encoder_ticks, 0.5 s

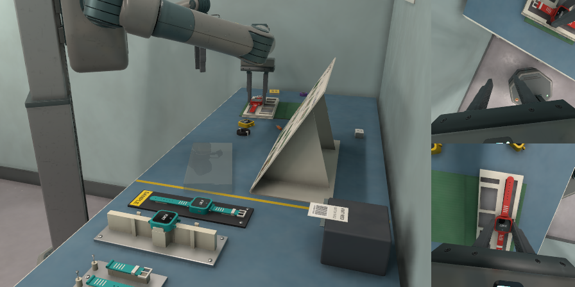R joints 72 2 -82 72 -109 91 11, 639 78 36, 0 0 -100, -84 54 0, 47. L joints 63 58 -61 128 82 -103 65, 470 302 134, -1 0 -100, -1 -100 0, 60. Torso joints 692. Base. Camera -5 -1335 472, 29 88 -38, 95 -32 -1
2871,2076,1114,2871,804,3082,2171,47,2760,2706,1354,3504,2981,877,2789,60,692,0,0,2048

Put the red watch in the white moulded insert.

2873,2059,1111,2851,808,3084,2158,42,2760,2705,1354,3504,2981,877,2789,60,692,0,0,2048
